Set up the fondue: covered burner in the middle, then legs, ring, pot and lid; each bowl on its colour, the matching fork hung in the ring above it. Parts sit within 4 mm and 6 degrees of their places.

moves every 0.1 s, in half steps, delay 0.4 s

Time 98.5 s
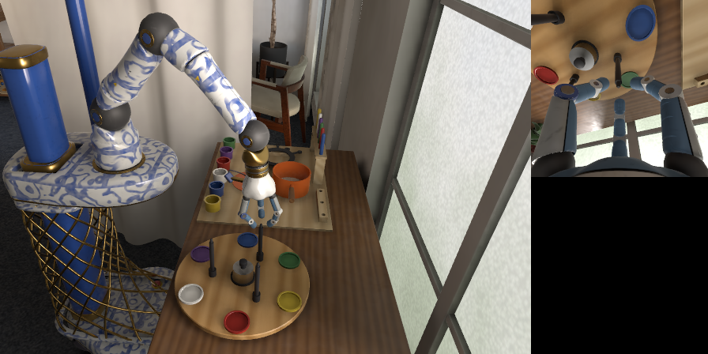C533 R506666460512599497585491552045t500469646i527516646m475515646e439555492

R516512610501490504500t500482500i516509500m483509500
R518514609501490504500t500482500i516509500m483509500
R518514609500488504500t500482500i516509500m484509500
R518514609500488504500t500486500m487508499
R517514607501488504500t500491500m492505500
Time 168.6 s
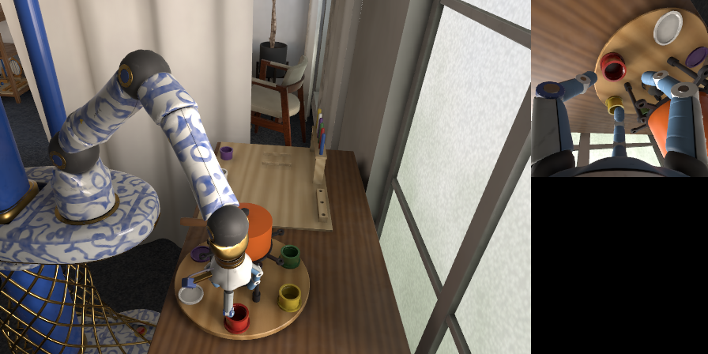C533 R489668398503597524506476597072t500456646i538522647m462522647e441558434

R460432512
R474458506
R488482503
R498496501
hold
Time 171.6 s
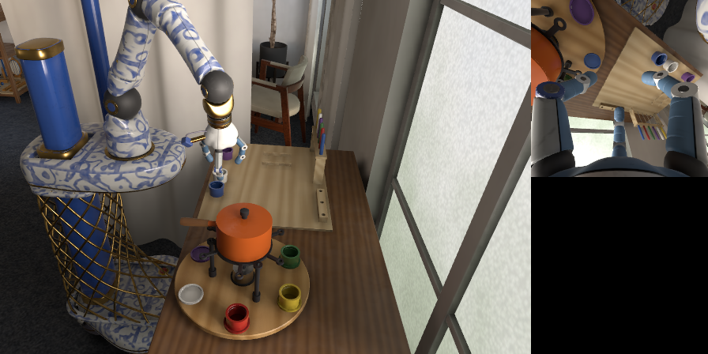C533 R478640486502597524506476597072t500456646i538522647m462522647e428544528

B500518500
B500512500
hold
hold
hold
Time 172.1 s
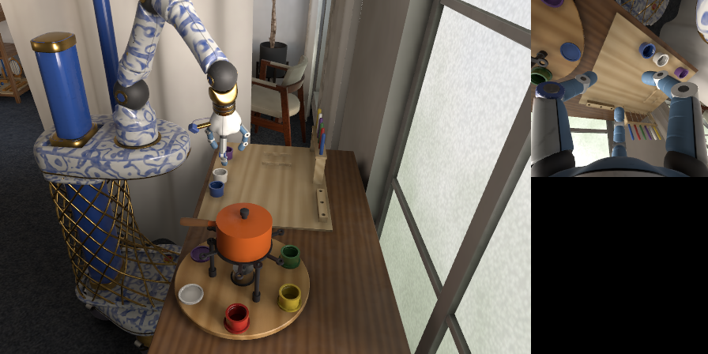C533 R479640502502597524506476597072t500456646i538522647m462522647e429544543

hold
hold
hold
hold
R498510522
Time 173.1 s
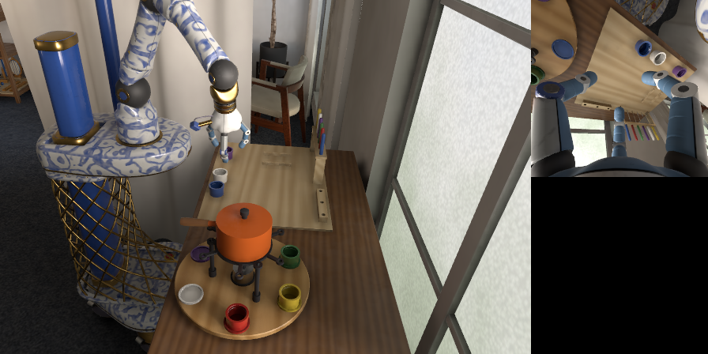C533 R479642509502597524506476597072t500456646i538522647m462522647e428543546

R491542599485516500500
R491540599485518500500
R492542598484520498500
R491542601483520496500
R491542601483520496500
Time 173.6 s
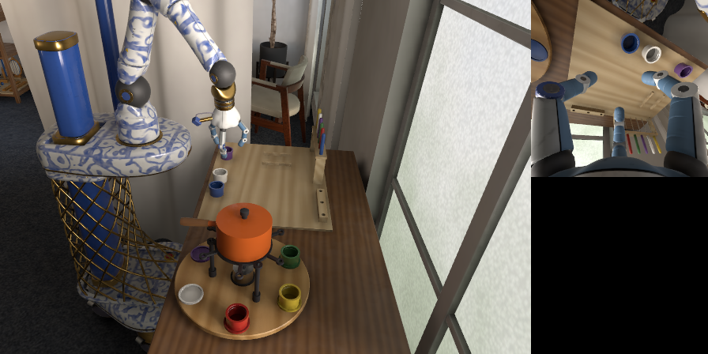C533 R477653533505599513517486598072t500456646i538522647m462522647e419539555

R492540598486520497500
R492542598485520495500
R492542598485520495500
R492542598485520495500
R492544598484520493500e524528596
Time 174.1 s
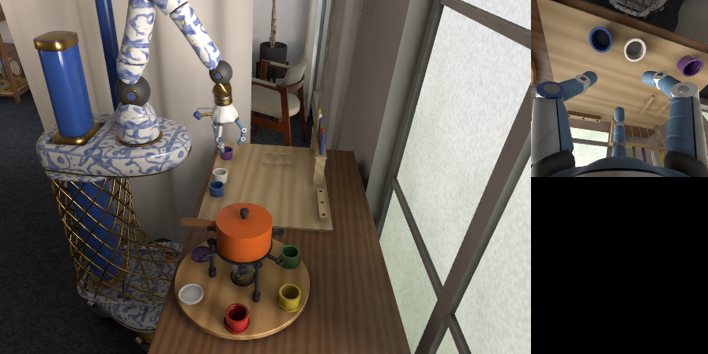C533 R475664559508600497534500594072t500456646i538522647m462522647e418539564

R492544598486518493500e516534608
R493546600488516492500
R494548595491512495500
R494550587494508496500
R496542569
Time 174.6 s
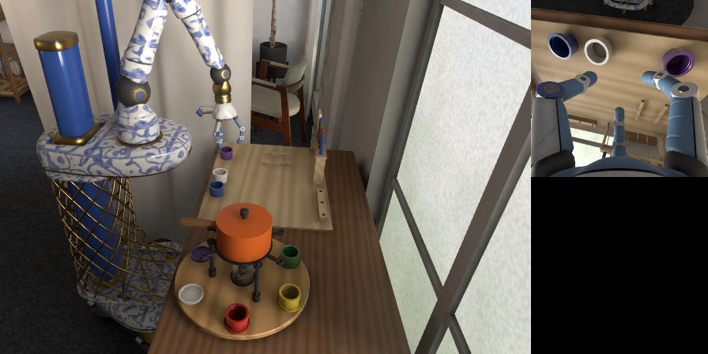C533 R473676585511597481550511586072t500456646i538522647m462522647e425545586

R496532549
R498518527
hold
hold
hold
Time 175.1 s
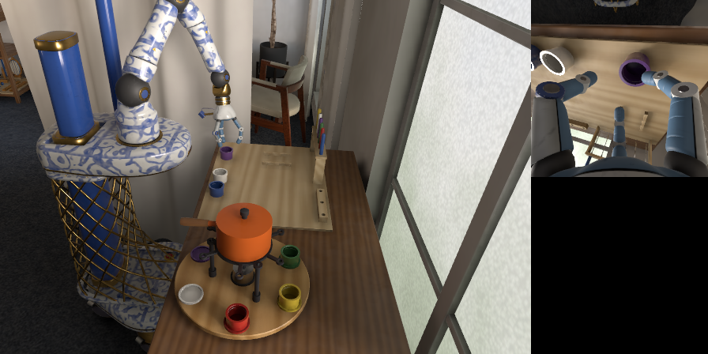C533 R471687605513596475556514582072t500456646i538522647m462522647e427556606

hold
R496518502
R493538503t500502500i498498500m502499500
R495544504t500508500i493496500m507496500
R498538501t500512500i490494500m510494500
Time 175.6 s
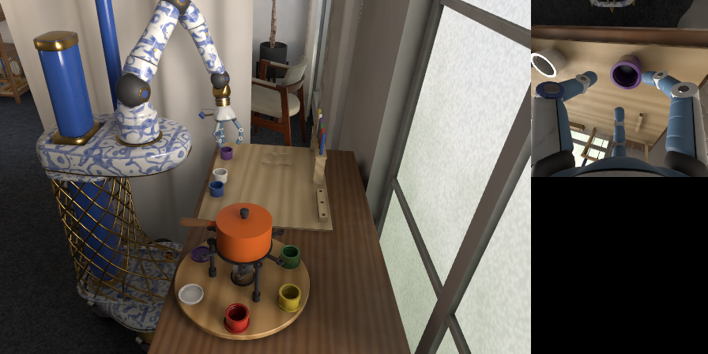C533 R471688606513596475555514582072t500456646i538522647m462522647e427556607

R500524500t500512500i489494500m510494500
Rt500511500i489494500m511494500
Rt500501500i498499499m503499499
Rt500506498i492495497m509495497
Rt500512495i486492493m516491493
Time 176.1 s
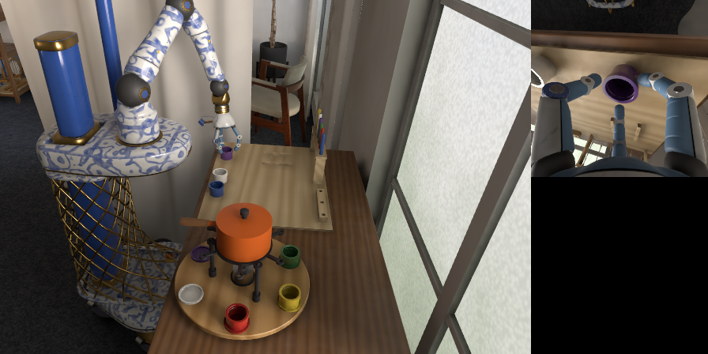C533 R470697607513596475555514582053t500466646i530517647m469517647e430563613

Rt500514495i484491493m517490493
R501496497
R502480484t500512496
R506464467
R514458438500498500500i484492494
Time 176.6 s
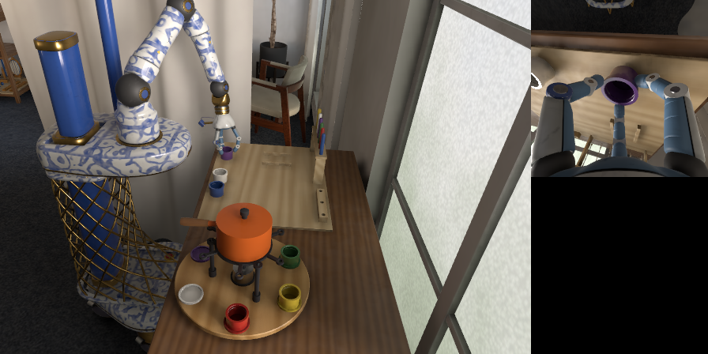C533 R470697607513596475555514582050t500467646i529516646m471517646e430563613

R521458414501494502500
R524460400501490502500
R523462393501488502500
R521466392500488500500
R520468390500488500500
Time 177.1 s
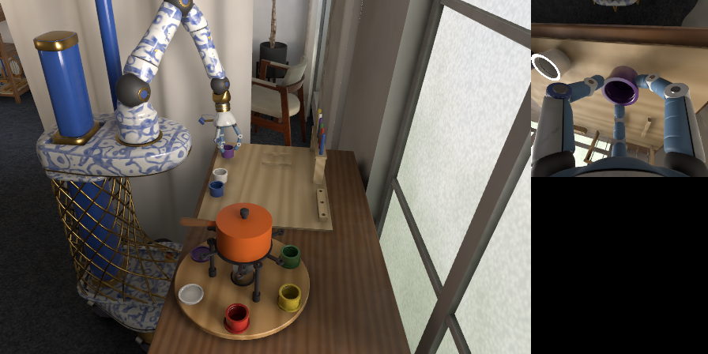C533 R473689595513596476554513583050t500467646i529516646m471517646e431555602

R516470390501486502500
R510472388501486502500
R503476386500486500500
R500478388500486500500
R495480387500488500500
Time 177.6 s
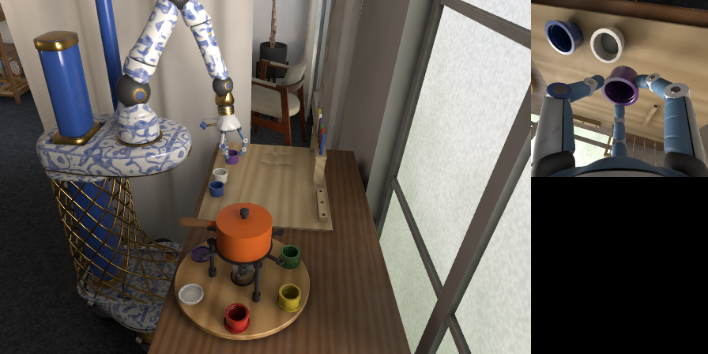C533 R479680566515597479544513589050t500467646i529516646m471517646e433547581

R492482385500488500500
R490488385498486501500
R488492386498486501500
R486498385500488500500
R481502385500488500500
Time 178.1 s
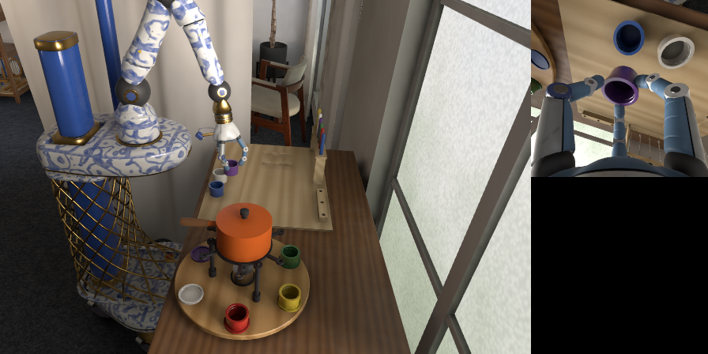C533 R479675537517597482532512594050t500467646i529516646m471517646e431543559

R477508386500486500500
R474516389500486500500
R472524388500486500500i485491495m515490494
R469530392500488500500
R468536394499490498500
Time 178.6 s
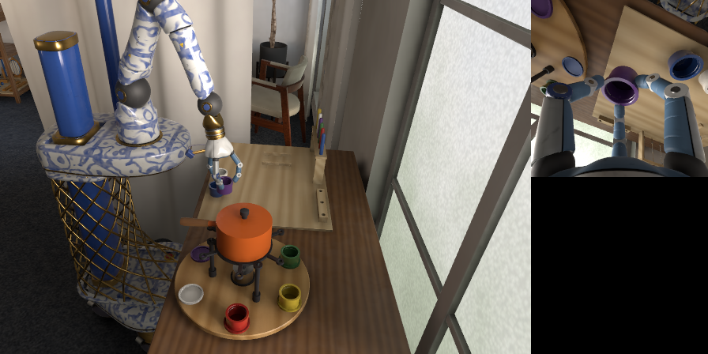C533 R475675507518597484520512597050t500467646i529516646m471517646e427545538

R470538395499492498500
R473540397499494498500
R475540402498496501500
R482534419498498501500
R488524440
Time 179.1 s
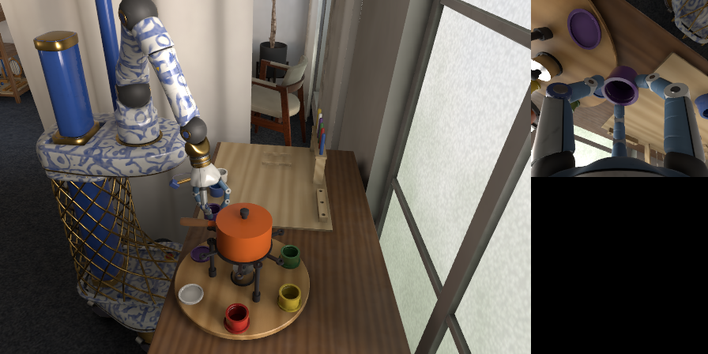C533 R468683478520597487509511599050t500467646i529516646m471516646e419554513

R493512468
R497504488
hold
hold
R499500498497500499500
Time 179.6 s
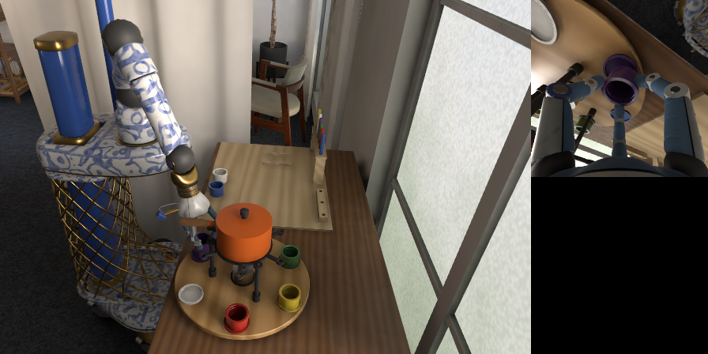C533 R463691460520597487507511599050t500467646i529516646m471516646e414565499

R500500496
R501502493497500499500
R500506496
R500510500
R501510502
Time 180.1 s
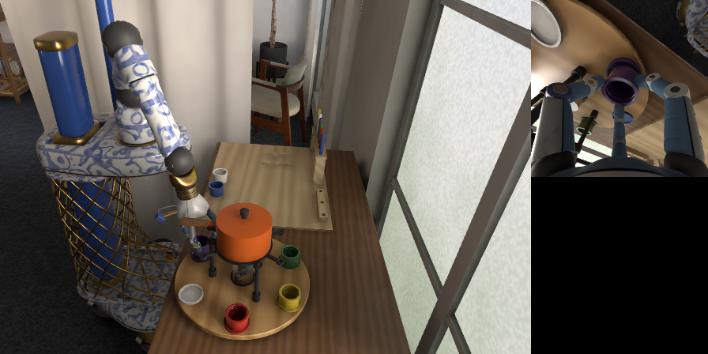C533 R463691459521597486507513599050t500467646i529516646m471516646e415565500

R500508500
R500508500
hold
R500502500
hold
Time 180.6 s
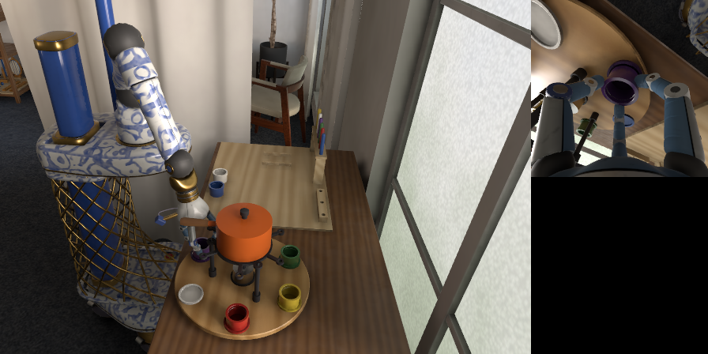C533 R464694458521597485507514599050t500467646i529516646m471516646e416566499

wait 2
Rt500506498i492496498m507494498
Rt500501500i499500500m501500500
Rt500499500i501500500m499501500
Rt500499500i501501500m499501500
Rt500498500i502501500m499501500
Rt500497500i502501500m498501500
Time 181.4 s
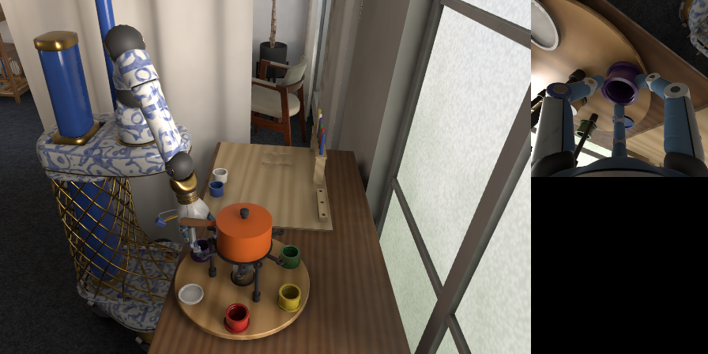C533 R463694458521597485507514599051t500466646i529516646m471516646e416567498

hold
Ri502501500
hold
Ri501501500
R498488501t500495500i504503500m495503500
R495468504t500493500i505504500m494503500e494478517
R495458519501500502500t500494500i505503500m495503500e492466529
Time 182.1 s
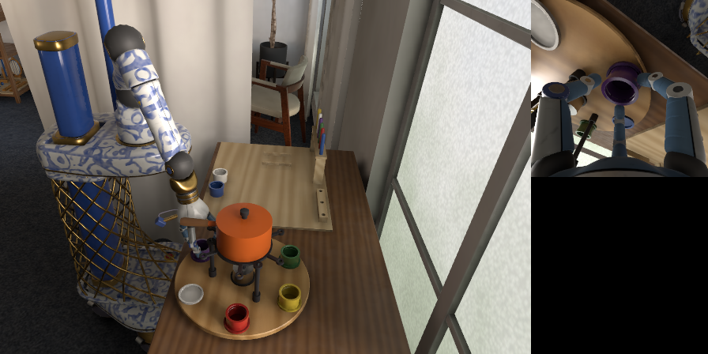C533 R463694458521597485507514599060t500462646i533519647m467519647e416567498

R500464541502498504500e499464535
R500474565504494505500e507466538
R503482587507488508500e512468540
R507488603509484511500
R511492608512480514500
R513492607514480514500
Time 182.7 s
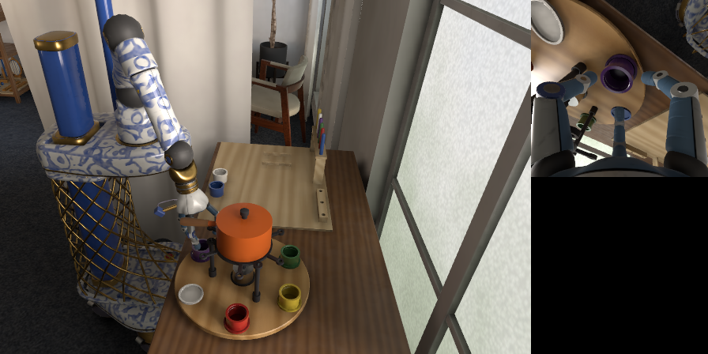C533 R463687464520597486506513599072t500456646i538522647m462522647e416559506

R511494608514480514500
R511494606514480514500
R513496607516480513500
R513496607515480511500
R513496607515480511500
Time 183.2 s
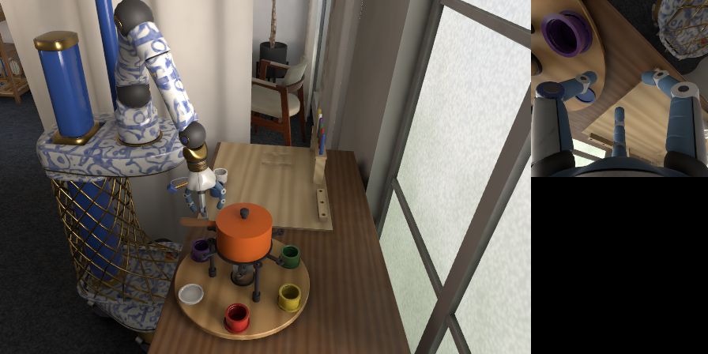C533 R465684491511599497490504599072t500456646i538522647m462522647e421553516

R511496608515480511500
R513496607516482508500
R511500608516482508500
R511502608518482508500
R508508605516482507500
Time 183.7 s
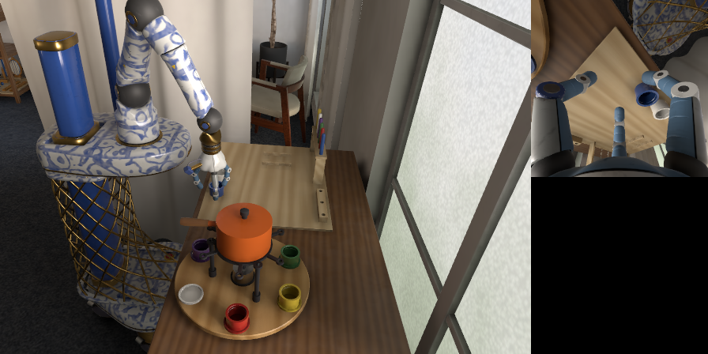C533 R467683520499599510472490595072t500456646i538522647m462522647e426552522

R505516602513488505500
R502522590508492503500
R497524568505496502500
R495520541
R496510517
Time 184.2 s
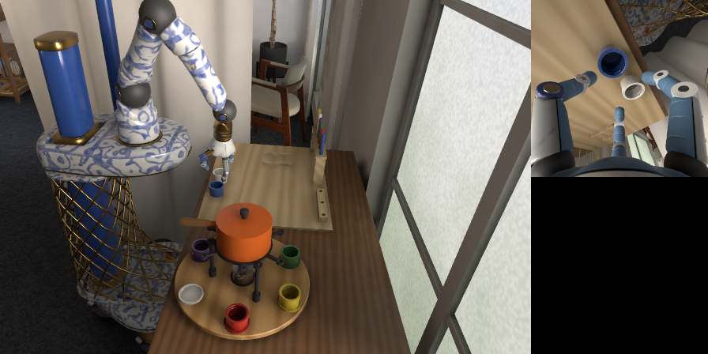C533 R469684549489597522458476588072t500456646i538522647m462522647e436555525

hold
hold
hold
R499518498
R497536499t500503500i497499500m502499500
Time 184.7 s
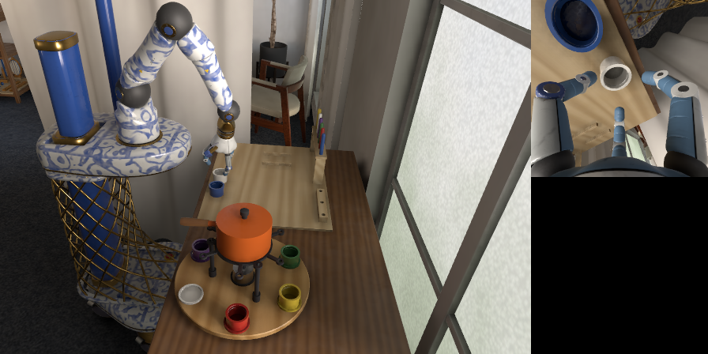C533 R469688561487596524457472586072t500456646i538522647m462522647e442557527

R498544501t500508500i493496500m507496500
R498538501t500512500i489494500m510494500
R498522501t500512500i489494500m510494500
R500506500499500498500t500512500i489494500m511494500
Rt500501500i497498499m503498499
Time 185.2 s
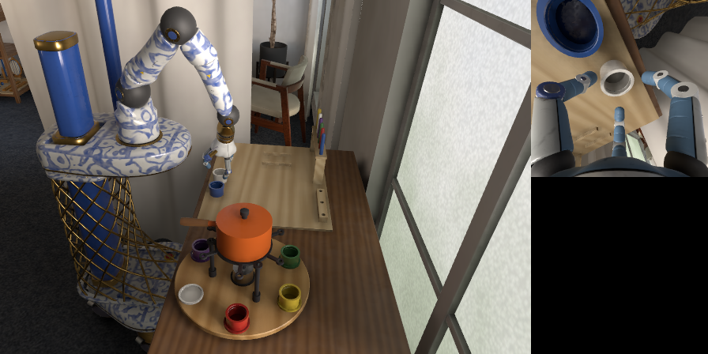C533 R469695561487596525457472586068t500458646i536521647m464521647e446561526

Rt500505498i490494496m509495497
Rt500510495i484490492m515491493
Rt500513495i483490493m517491493
R500496500
R501474497m516492494
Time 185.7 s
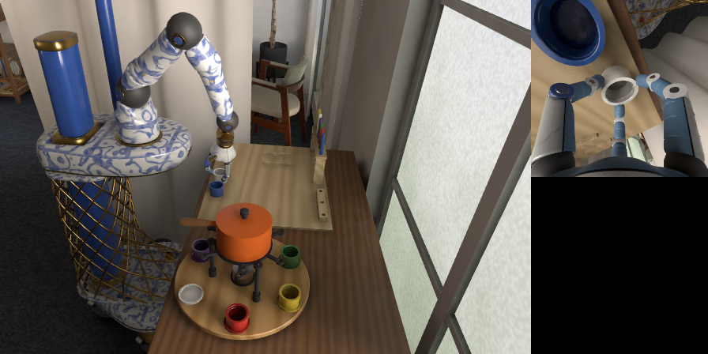C533 R468697561488596525457473586052t500466647i530518647m470517647e449563526

R499448492500502500500
R495428472498506501500
R490424450498514501500
R486440428496524502500
R481460411494534502500
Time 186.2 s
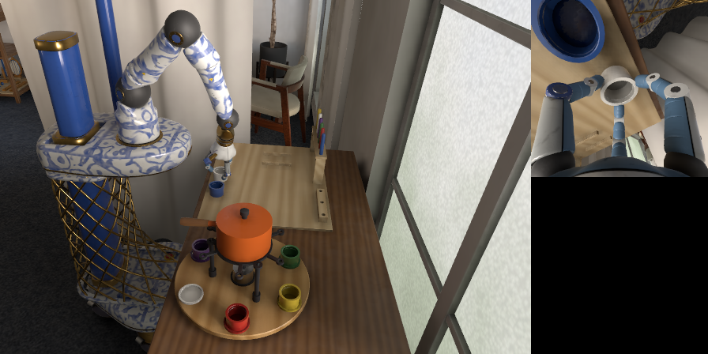C533 R468692561488596524457473586050t500467646i529517646m471516646e444559526

R478482399494538502500
R477496395494538500500
R474504394494536500500
R472506393494536500500
R469506392496536500500
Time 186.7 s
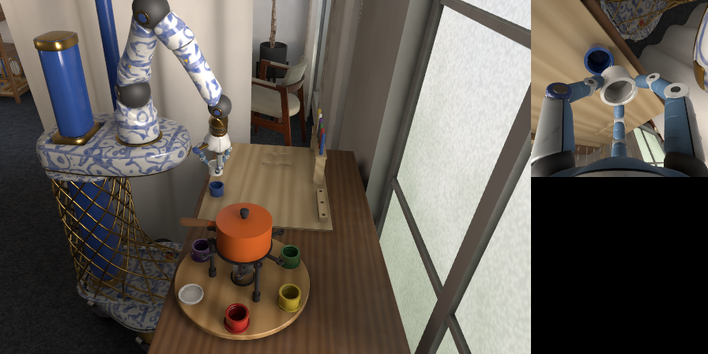C533 R465679541493597523479476595050t500467646i529517646m471516646e425550524

R469506392496536500500
R469508392496538500500
R468508394496538500500
R467508392496538500500
R469508392497536499500
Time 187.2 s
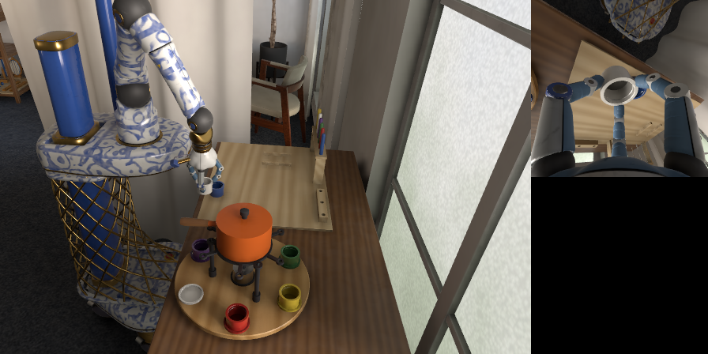C533 R457680513501598521511479597050t500467646i529517646m471516646e416551516

R469508392497536499500e482524466
R470508394497538499500e485526467
R470508394499538498500e483530464
R473510392499538498500e482536460
R475508391499538498500e483540459
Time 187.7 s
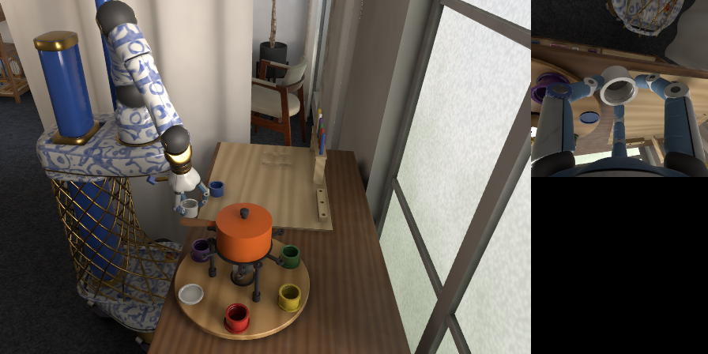C533 R449683484508598518543481588050t500467646i529517646m471516646e409556507

R477508391499538498500i485490494m516493494e486542460
R484506392501538497500
R498508395501536497500
R519510399501534497500
R540512402501530497500
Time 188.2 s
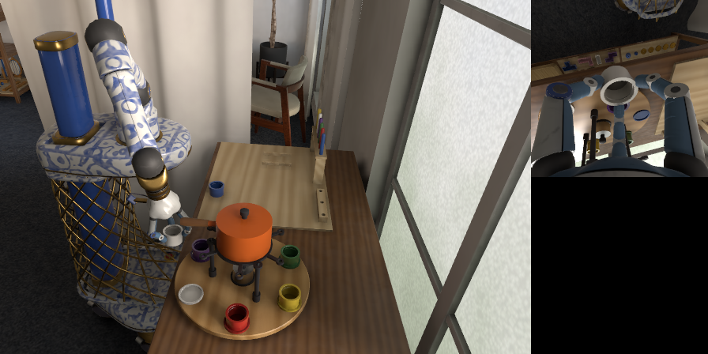C533 R442685455515598514570479568050t500467646i529516646m471516646e404566496

R561516412501522497500
R575520429499512498500i483492494
R570520448
R556518467497502499500
R532510483
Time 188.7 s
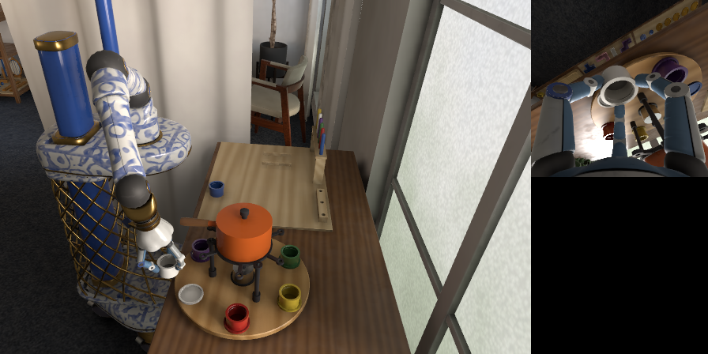C533 R449688429521597512586476545050t500467646i530516646m472516646e409584485

hold
hold
hold
R503500501
R508502503
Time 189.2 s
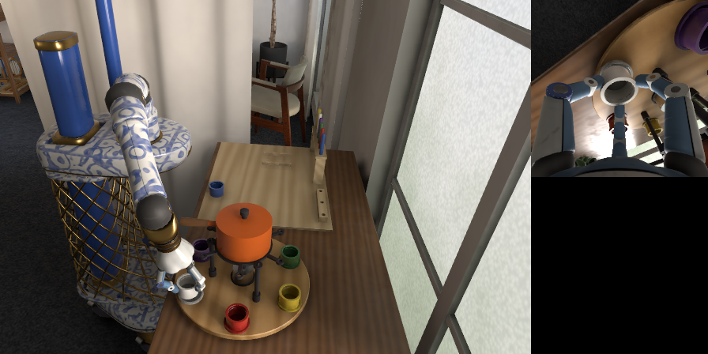C533 R460691421521597511587476543050t500467646i529516646m472516646e417597482

R510506504
R506508504
R503508501
R500508500
R500508500
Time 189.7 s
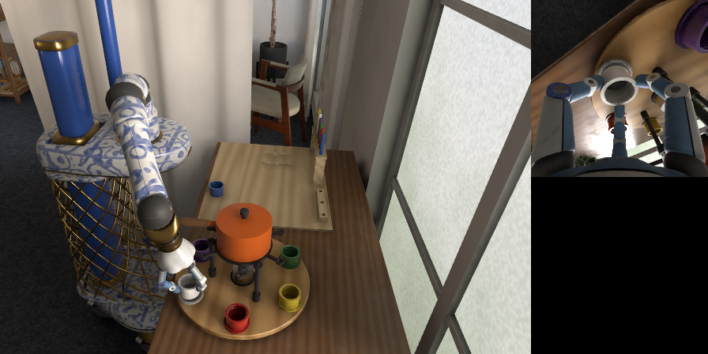C533 R461692421522597511587476543050t500467646i529516646m472516646e418597482

R500508500
R500506500
hold
Rm514492495
hold
